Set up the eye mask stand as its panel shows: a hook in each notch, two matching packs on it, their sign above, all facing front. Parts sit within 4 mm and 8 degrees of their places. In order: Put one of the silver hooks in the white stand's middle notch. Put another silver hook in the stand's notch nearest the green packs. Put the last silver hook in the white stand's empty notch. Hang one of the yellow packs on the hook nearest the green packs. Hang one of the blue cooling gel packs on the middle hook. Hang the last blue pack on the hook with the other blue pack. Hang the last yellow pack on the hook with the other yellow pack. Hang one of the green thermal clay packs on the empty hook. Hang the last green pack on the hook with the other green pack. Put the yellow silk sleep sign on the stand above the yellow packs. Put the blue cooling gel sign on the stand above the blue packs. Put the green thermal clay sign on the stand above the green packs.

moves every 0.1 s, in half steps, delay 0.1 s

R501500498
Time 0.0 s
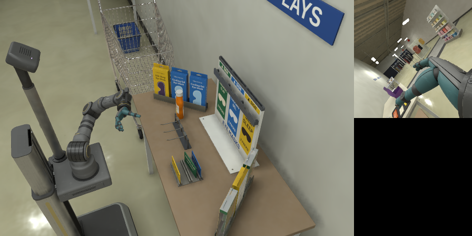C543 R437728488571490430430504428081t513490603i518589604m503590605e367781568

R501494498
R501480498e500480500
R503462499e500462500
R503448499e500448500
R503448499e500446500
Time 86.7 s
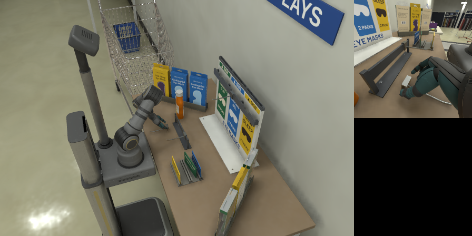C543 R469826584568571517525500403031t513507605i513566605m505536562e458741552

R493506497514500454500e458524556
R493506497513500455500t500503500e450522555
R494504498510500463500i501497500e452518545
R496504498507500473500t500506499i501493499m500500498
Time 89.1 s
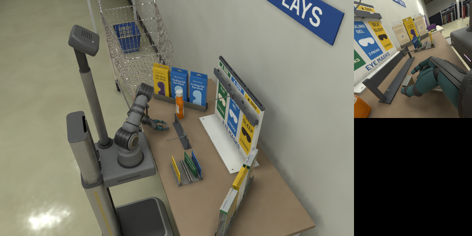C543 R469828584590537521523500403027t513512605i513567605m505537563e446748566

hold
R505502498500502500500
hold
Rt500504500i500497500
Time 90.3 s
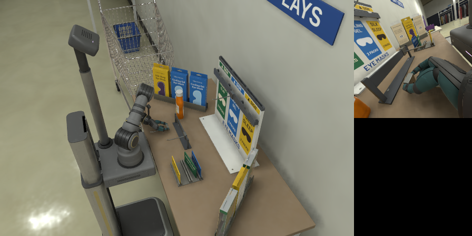C543 R470829584591536519521500402015t513520605i513559606m505536562e446749567

Rt500511497i501490497m500500497
Rt501512497i502489497
Rt501512497i502488497m500500497
Rm500500497
Rt501512497
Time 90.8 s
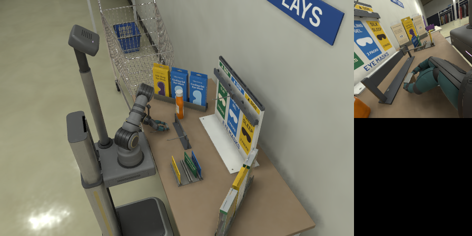C543 R470829584591536519521500402013t513522604i514558605m505537559e446749567

Ri501488497m500500497
Rt501513497
Rm500500497
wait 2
Rt502512497m500501498
hold
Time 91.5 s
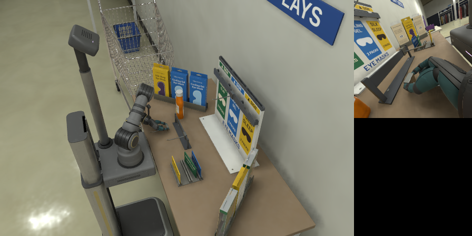C543 R470829584591536519521500402012t513522604i513557605m505537554e446749567

hold
hold
hold
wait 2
R503492499500500504500
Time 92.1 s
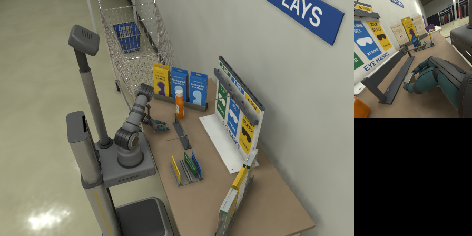C543 R470829584591536519521500402013t513522604i513557605m505538553e446749567

R503482499500500511500
R503470499497500516500
R501462498496500520500
R503462497496500520500
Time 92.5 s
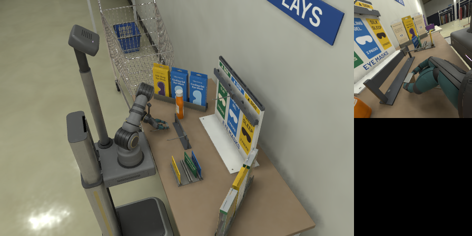C543 R471827584589542519521501402013t513522604i513557605m505538553e446746565

R503466497497500518500
R503478499t501514496i502486497
Rt501515495i502485496
hold
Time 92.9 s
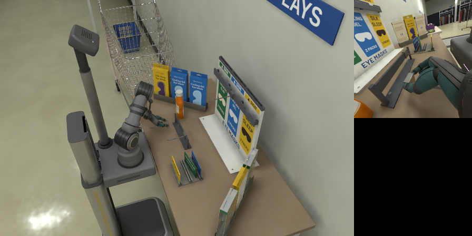C543 R471822584585550518521501402013t513522604i513557605m505538553e446739559

R501498498t501515496
hold
hold
hold
R507488499498502504500
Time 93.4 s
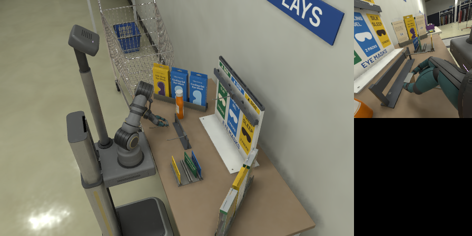C543 R471822584585550518521501402012t513522604i513557605m505538553e446739558

R512476498497504507500
R525452498495508511500
R537432494494510515500
R553412488492514518500
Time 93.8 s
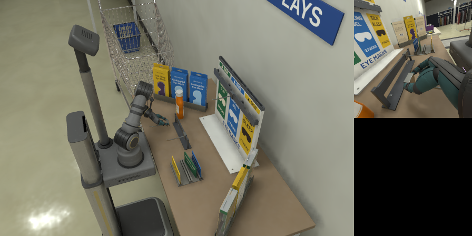C543 R472819584583553516519500402012t513522604i513557605m505538553e446737556

R564404478490514518500
R577404464491514516500
R582412451491514511500
R587424440490512509500
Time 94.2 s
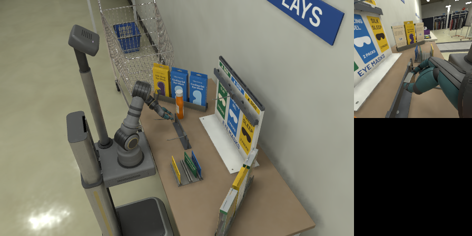C543 R481805581579561507512497401012t513522604i513557605m505538553e445728544

R589436430489510504500
R590446423491508500500
R591450422492508499500
R591452420492508499500
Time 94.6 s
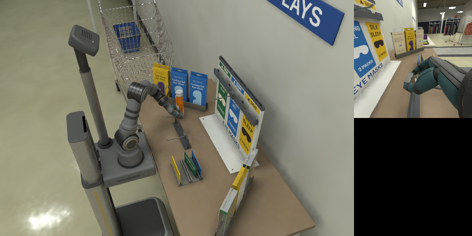C543 R495794570576565499506492401012t513522604i513557605m505538553e441723534

R591454420492508499500
R591454420492506499500
R590454419492506499500
R590452419492506499500
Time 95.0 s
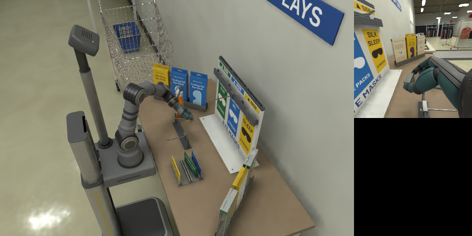C543 R510786557576564493501487401012t513522604i513557605m505538553e439721529

R590450419492506499500
R591450422492506499500
R591446422493504497500
R587440424
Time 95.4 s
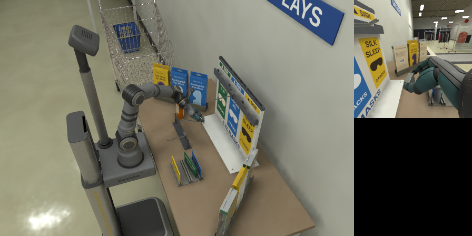C543 R524779544576564488498483401012t513522604i513557605m505538553e439720525

R586434426497498497500
R582428431499494497500
R581422435502492496500
R579416438504488495500
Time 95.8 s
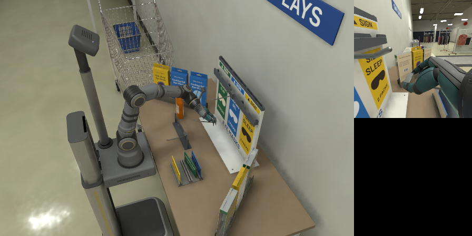C543 R538769533577562486498481402012t513522604i513557605m505538553e440720523

R577412442506486496500
R577410444506484496500
R574412449508482497500
R573416457510480498500
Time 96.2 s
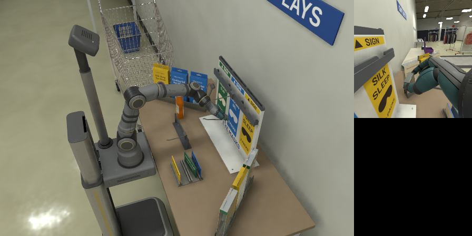C543 R551755523578562493504483401012t513522604i513557605m505538553e441720521

R573420468512478497500
R572428485514472497500
R570438500516470498500
R556456511515472500500
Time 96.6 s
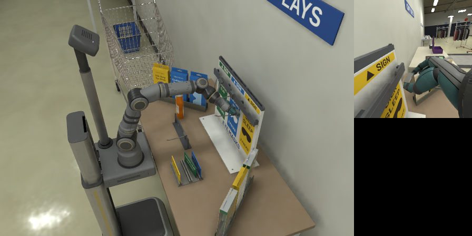C543 R563742518579561506516490402012t513522604i513557605m505538553e445721519

R541472516513478501500
R523486512
R511494509504492500500
R504498502
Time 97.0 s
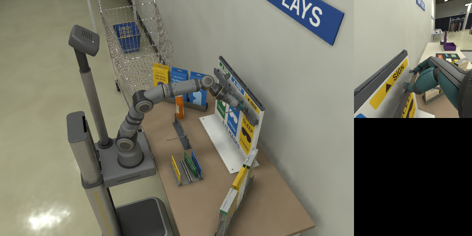C543 R570736520577560521529497404012t513522604i513557605m505538553e450724517

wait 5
R500500500
hold
hold
R504506502503502499500
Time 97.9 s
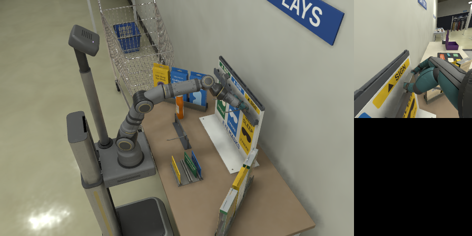C543 R571736521577560523530498405012t513522604i513557605m505538553e450724517

R507512503504502500500
R507516503504502500500
R508516501
R504512500
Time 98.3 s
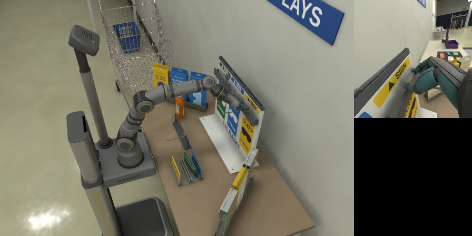C543 R571738521577559523529499404012t513522604i513557605m505538553e451724517

hold
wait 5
R503500499
R504502500
R504506500
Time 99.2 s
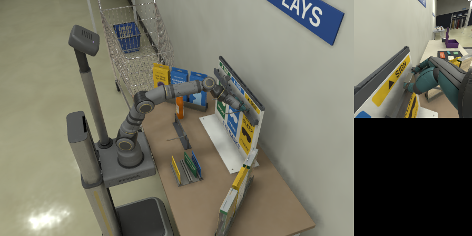C543 R572739521577559523529500404012t513522604i513557605m505538553e451724517

R503508499502500501500
R502510501
R500510500
R500508500
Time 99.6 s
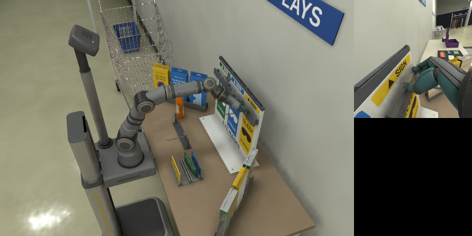C543 R572740521577559524529500404012t513522604i513557605m505538553e451724517

hold
Rt500512497i501488497
Rt499510497i501489497
Rt499511497i501487497
